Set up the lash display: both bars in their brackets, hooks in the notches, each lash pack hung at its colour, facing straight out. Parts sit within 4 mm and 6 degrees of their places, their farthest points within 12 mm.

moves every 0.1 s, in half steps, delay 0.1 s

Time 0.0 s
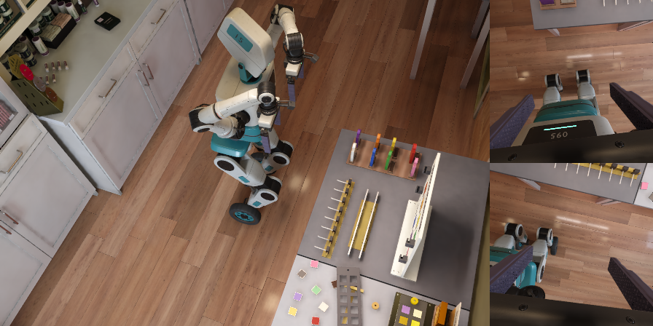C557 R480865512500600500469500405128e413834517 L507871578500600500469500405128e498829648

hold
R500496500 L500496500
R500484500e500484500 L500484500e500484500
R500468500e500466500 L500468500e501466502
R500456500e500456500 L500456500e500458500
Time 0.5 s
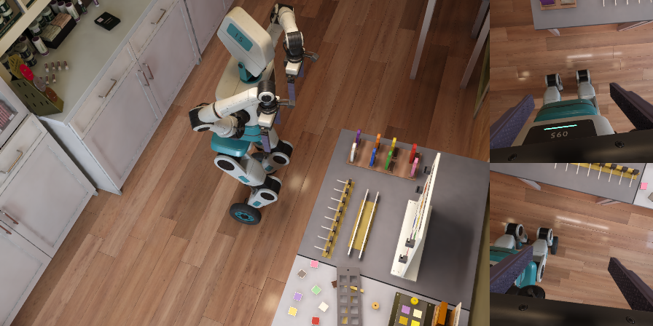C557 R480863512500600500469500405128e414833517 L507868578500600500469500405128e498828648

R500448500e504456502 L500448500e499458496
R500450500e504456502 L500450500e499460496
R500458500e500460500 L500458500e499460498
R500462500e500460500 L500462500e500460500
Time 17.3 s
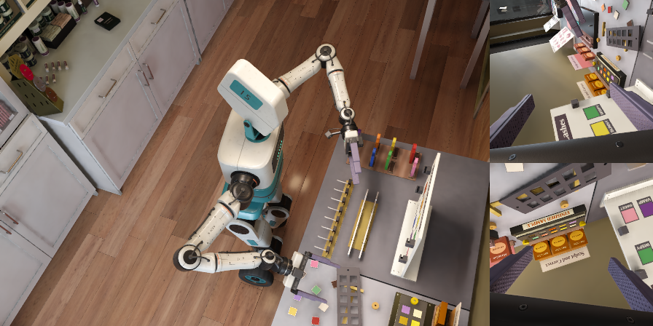C557 R526927382588539474543457579128e401866391 L559891474509522403495597522128e540860611

L516602573507448571500
L503592569508454561500
L494580564506460552500
L490568554505466541500e481514521
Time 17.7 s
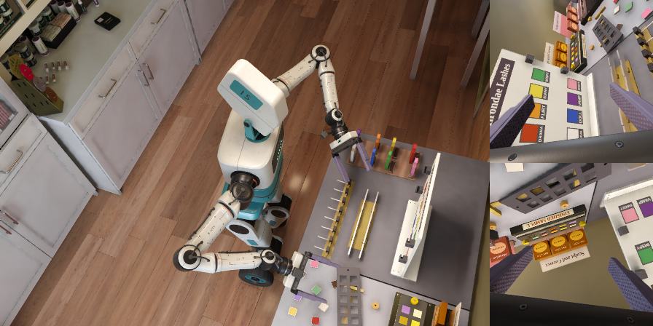C557 R526927382588539474543457579128e401866391 L563914490530537412437577511128e534869621

L490554544505474531500e485508516
L491536531504482522500
L494522519503490515500
L498508507502496506500
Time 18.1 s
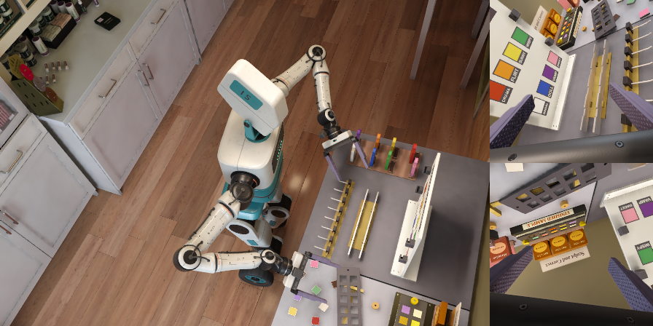C557 R526927382588539474543457579128e401866391 L560926500537548420419558498128e530873626

L498502501
hold
hold
R507500517505500496460 L503510490505502504460
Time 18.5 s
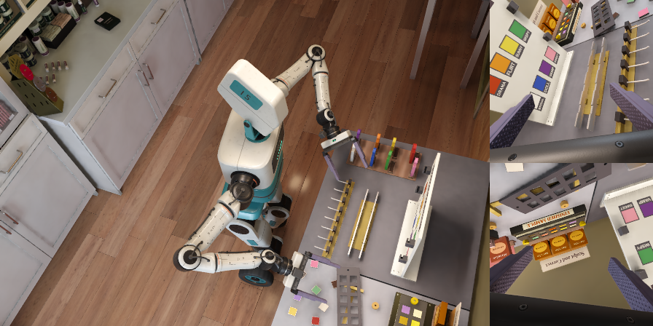C557 R526927382588539474543457579128e401866391 L560927501537550422417556497128e530873626

R518500539514498492460 L506524481513504508460
R532500561523498488460 L509538469521508515460
R539500578529498486500 L511550460526510518460
R544498587532498486460 L511554457529510519460
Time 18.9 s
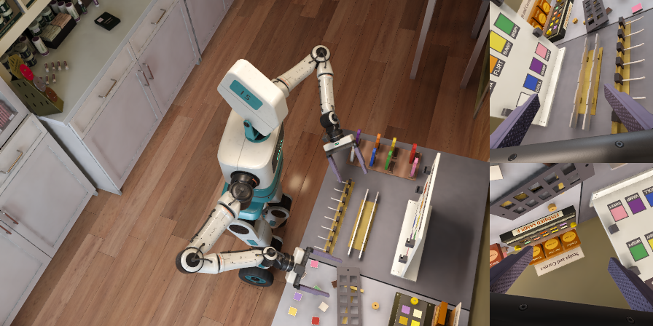C557 R530927390590537479539447575118e404869388 L561932497531559425414550504099e536868618

R542498588534496485460 L512556459530510520460e547426381
R541498587533496484460 L513552461530508520467e536444382
R540498582531498485500 L513548461529508519500e529484400
R541498584531498485500 L509550461527508520500e526522414
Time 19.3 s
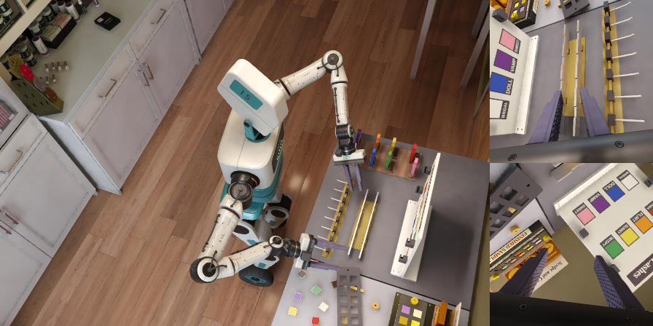C557 R539927409595530489531426560067e417875381 L564944488515577438408534520026e547854594

R544496587533496484500 L508552460528510522500
R544498587534496485500 L508550460528510522500
R544498587534496485500 L508548460527510520500
R542496588534498482500 L508538467522508516500
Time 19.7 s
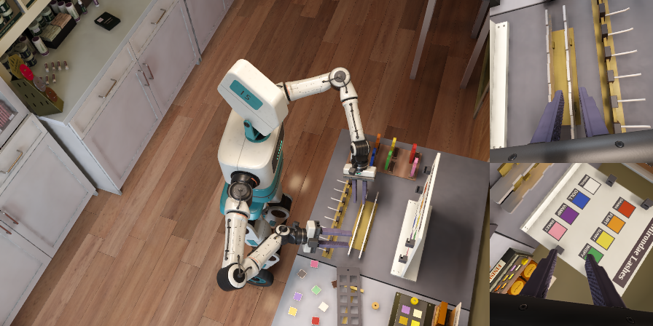C557 R549926428598521497520410540048e442879376 L566955479498590456406514532026e553862575

R542496588534498482500 L506528478515506511500
R541496587534496485500 L506514491508502504500
R540496585531496485500 L503504498503500500500
R532496571525498487500
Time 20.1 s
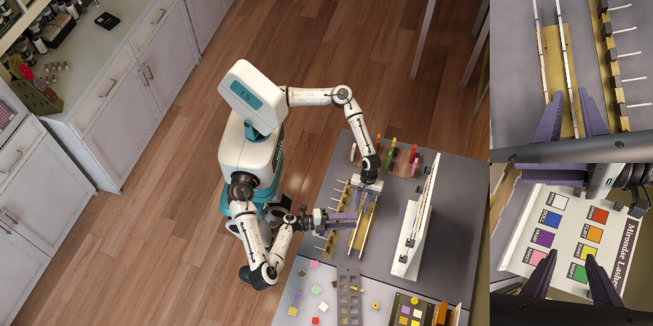C557 R558926447600508503507401515048e467890380 L567961474487594468408500538026e553870561

R523498548519498491500e551530532
R510500525510498497500
R504498509
R500500500500500500500
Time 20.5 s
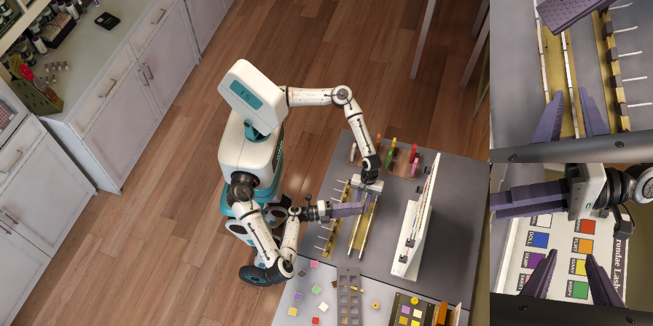C557 R563925458600500505500400500048e479898387 L568961474487594468407500538026e553870561

R500500500
hold
L502508499
L502520499501498502500
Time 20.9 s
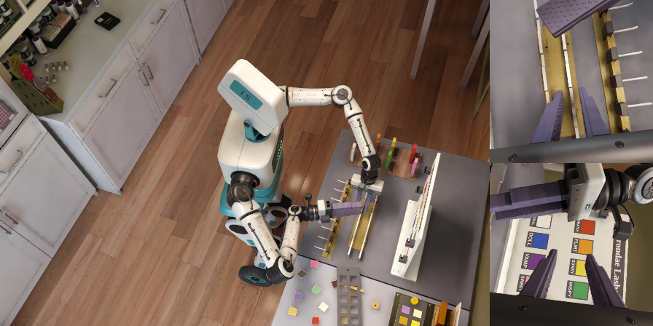C557 R563925459600500505500400500048e479898387 L568961474487594468407500538026e553870561

L499528498
L500532500
L500530500e500512493
L500524500500500500474
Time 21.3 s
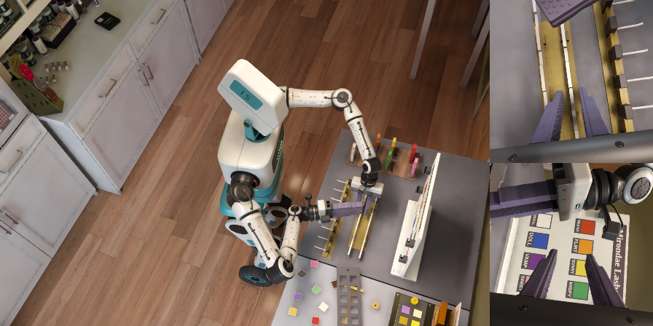C557 R563925458600500505500400500048e479898387 L568967473487594469407499537026e553874559

L502512499
L500506500
L500504500
hold
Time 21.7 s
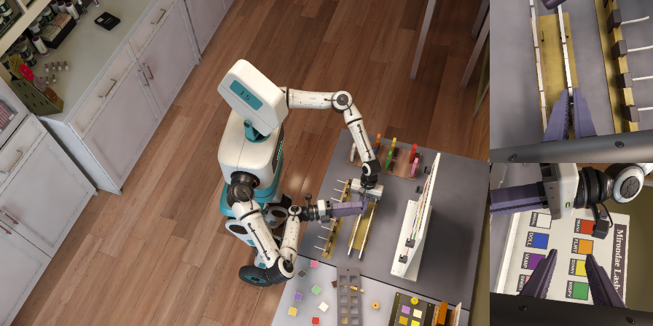C557 R563925459600500505500400500048e479898387 L568970473487594469407499537005e553875558

hold
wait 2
L500486500
L500466500
L508442497
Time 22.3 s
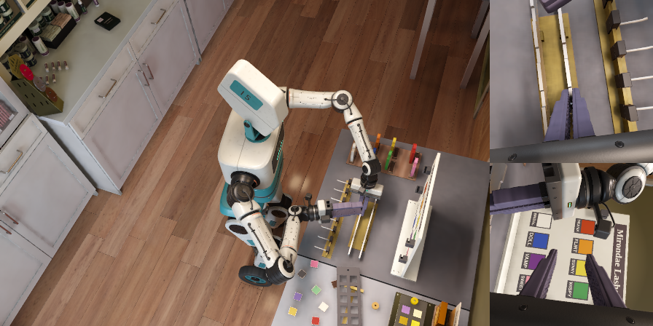C557 R563925458600500505500400500048e479898387 L568968473487594469407499537005e553875559

L515430494e500466503
L526422488e496462495
L534420485e495466486
L535414484e494470485
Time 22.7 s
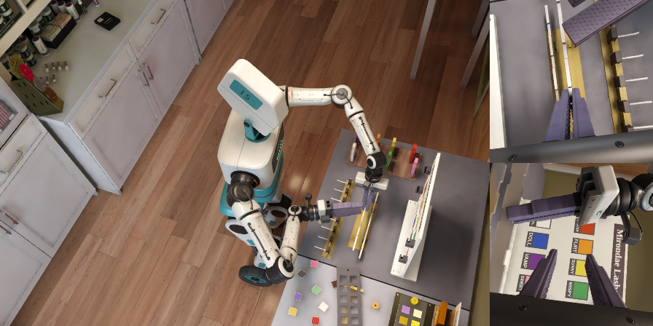C557 R563925458600500505500400500048e479898387 L572953472487594469407499537005e553868559

L531408488499500498500e493464488
L519408491e492460496
L509412496e492462499
L503430498e493470500
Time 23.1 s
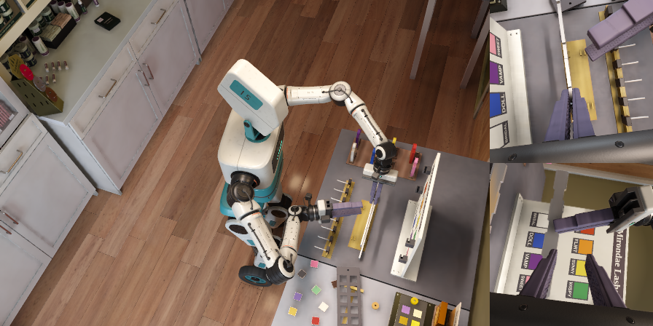C557 R563925459600500505500400500048e479898387 L578933469487594468407500537005e551860556

L500452500e496478501
L500476500
hold
hold
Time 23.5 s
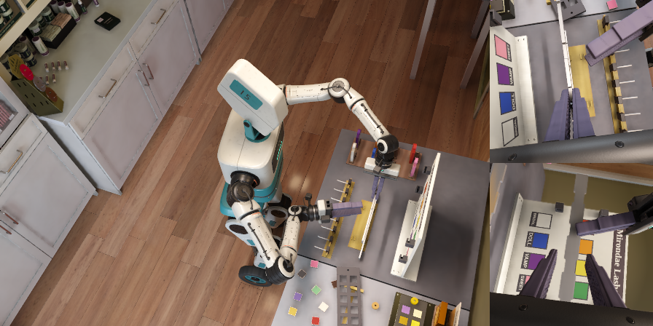C557 R563925458600500505500400500048e479897387 L578924469487594468407500537005e550855556

L500500500
R503500500
R516498501
R530498500500498500500
R540498501
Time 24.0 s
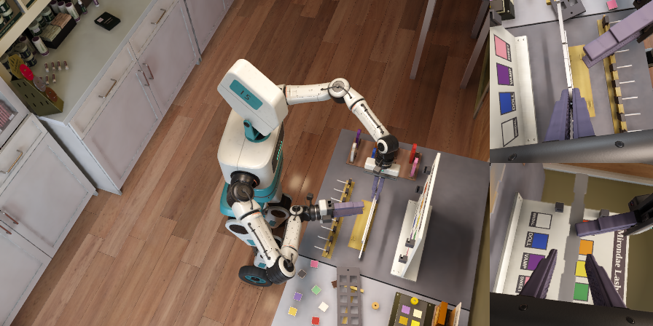C557 R566925459600500505500400500048e480897388 L578924469487594468407500537005e550855556

R541500502
R537500503
R530500500500500500470
R517500500
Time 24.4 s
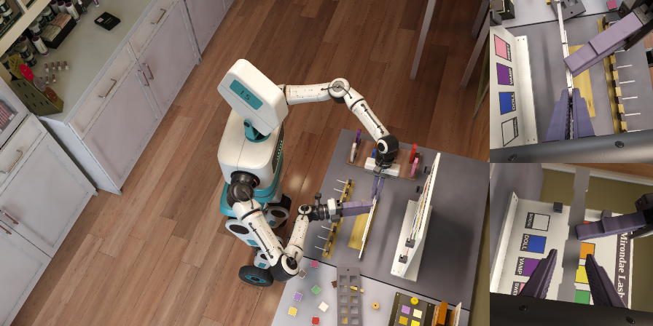C557 R574925459600500506500400500048e483897389 L578924469487594468407500537005e550855556

R507500500
R503500500
hold
hold
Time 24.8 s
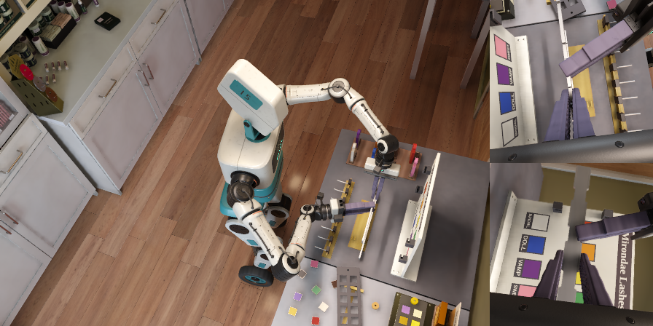C557 R576925459600500506500400500027e484897390 L578924469487594468407500537005e550855556

hold
hold
L500500500500500500521
hold
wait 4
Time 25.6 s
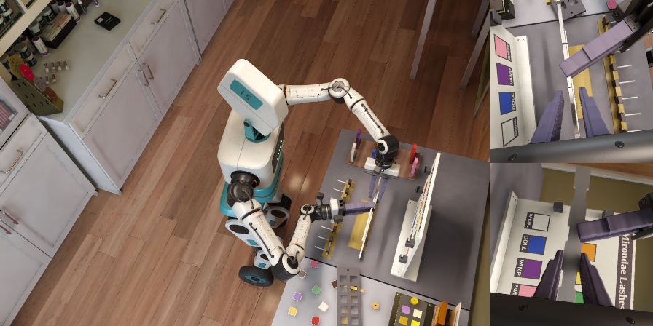C557 R576925459600500506500400500027e484897390 L578924469487594468407500537026e550855556

R500498500500500500500 L500494503
L502484506
L504468509
L506454515
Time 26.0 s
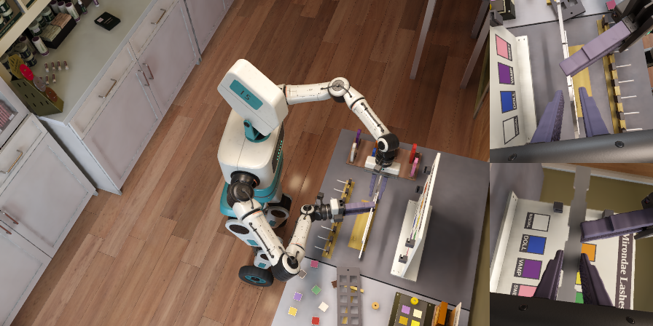C557 R576925459600501506501400500027e484897390 L578922470487594469407500537026e550854557

R508498497 L506454515
R525494490e509484499 L505466514
R547490480 L503486508
R569484472 L500514500
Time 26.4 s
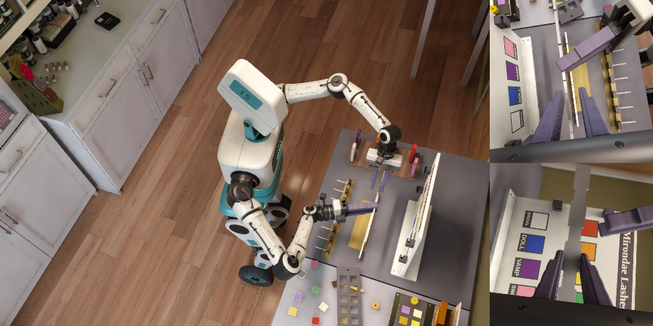C557 R580924457600500506500400500027e485895390 L579913473488594468407500537026e549851559

R576474469 L499546496e503514498
R569464472 L500572493e506526495
R558450478 L499584491e508538497
R547436480 L497592492e508542494
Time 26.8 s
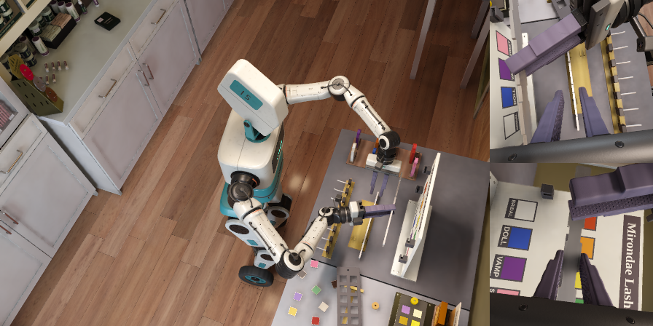C557 R595918451600501506501400500027e488890390 L579925472487594469407500537026e550854558

R535422484499500498500 L497594492e507546492
R526412488 L499592491e504548492
R521412492500500497500 L499590491497500500500e505548486
R517424493 L499588491
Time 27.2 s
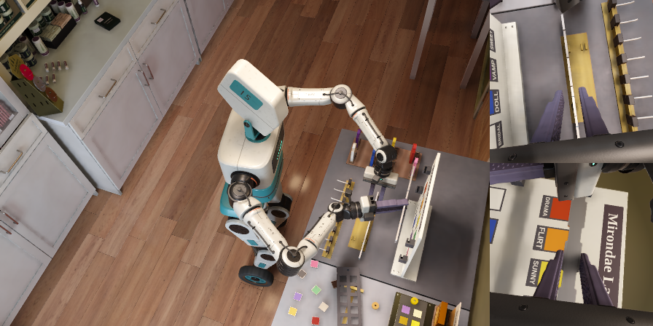C557 R603900448600500506500400500027e489881389 L579945470487594468407500537026e552864556

R519444491 L500576493
R525464490 L499554496
R529482489 L500530497
R531496488499500498500e513494508
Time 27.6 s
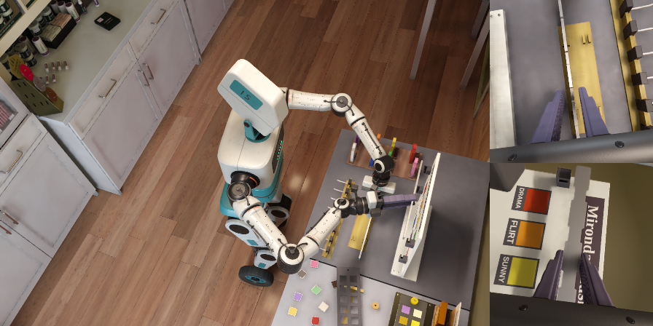C557 R608890446600499506499400500027e490874389 L579960469487594468407500537026e552874553

R525502490 L500502500
R511502495
R502500499
hold
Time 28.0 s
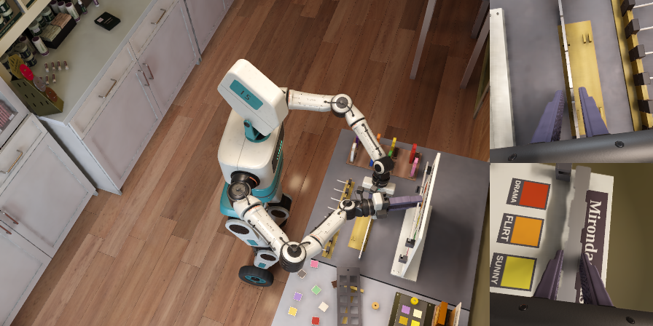C557 R612890444600499506499400501027e491874390 L579961469487594467407500537026e552875553

hold
R500510500501502502500 L500512500501500502500
R499520498 L500524500
R499524498 L498532501
R500524497 L501532502502500499500
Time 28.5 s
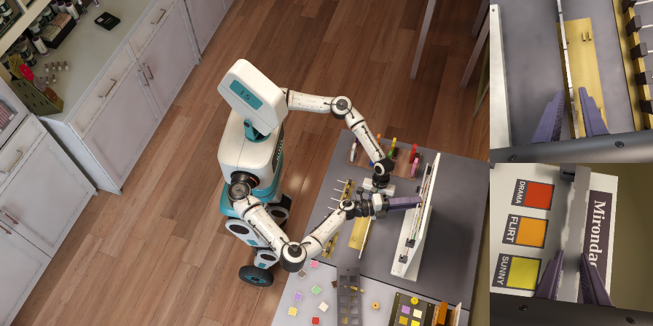C557 R612893444600500505500400500027e492875391 L579964469487594468407499537026e551877552

R500526500 L500530500
R500522500 L499522498500500500474e497506490
R500512500 L500514500e498500494
Le500504500
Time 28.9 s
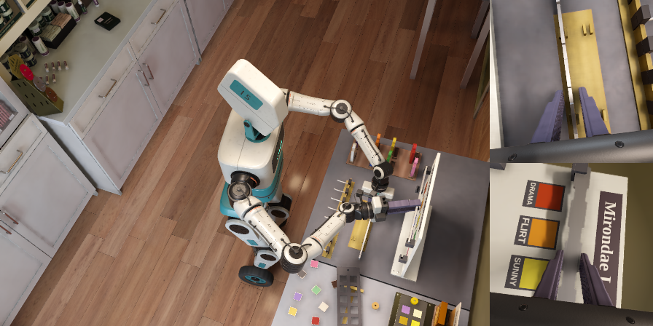C557 R612898444600500505499400500027e492878391 L579970469487594469407499537026e551880550

L500502500
L500502500
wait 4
R500502500500500500521
hold
hold
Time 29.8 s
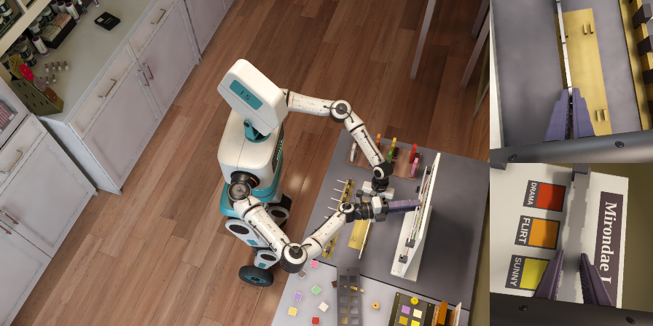C557 R612898444600499505499400500027e492878391 L579970469487594468407500537005e551881550

hold
hold
hold
R490498500
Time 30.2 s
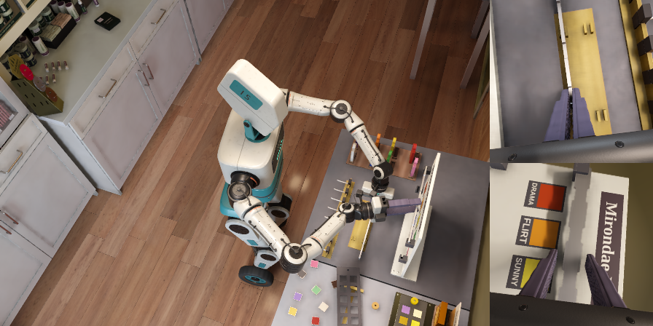C557 R612898444600500505500400500048e492879391 L579970469487594468407500537005e551881550

R473498497
R453502497
R438508500e467496479
R433516507
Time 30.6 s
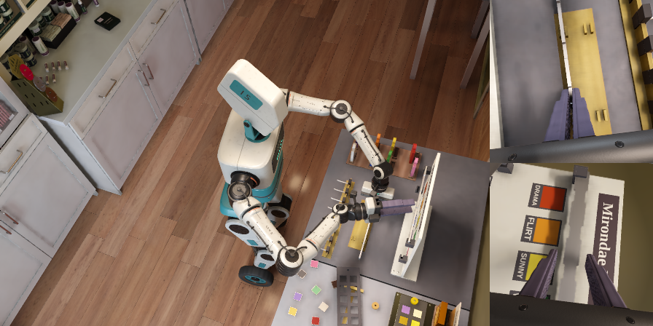C557 R604898444600500505500400500048e488879388 L579970469487594468407500537005e551881550

R436526514
R435542523
R430550529
R425556533e490534500 L500490500
